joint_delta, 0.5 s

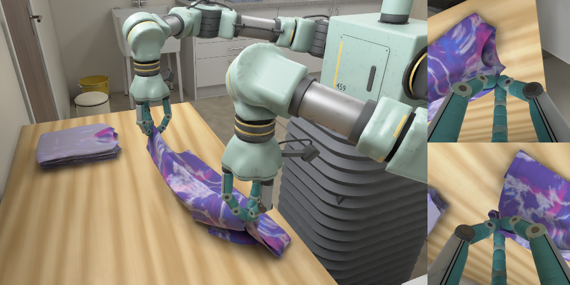R joints 100 23 -96 71 -116 110 91, 599 -143 118, 1 0 -100, -20 98 0, 1, tips 0 -5 147, 8 5 146, -9 6 146. L joints 93 43 -80 97 -132 127 110, 516 239 127, 0 0 -100, -18 98 0, 0, tips 0 6 148, 8 -7 147, -7 -1 146. Torso joints 263. Base. Camera 731 632 509, -31 -82 -49, -93 36 0

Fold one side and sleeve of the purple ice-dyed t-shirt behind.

R561584519678516554569522t500523485i474484479m527484479 L549535528624536573559525t500476484i473518478m526512480
